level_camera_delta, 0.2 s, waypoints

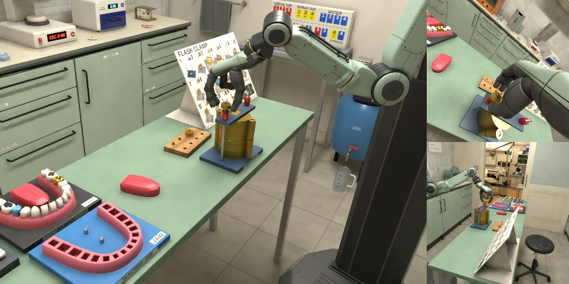R 57 431 1028, 0 100 0, -84 0 54, 44, tips 19 25 148, 31 87 150, 8 88 150, -13 48 79. Base. Camera 1489, 3 48 88, 100 -6 0

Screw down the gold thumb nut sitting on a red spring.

R487499496500500500501t500500500i500500500m500500500r500500500 B500500500
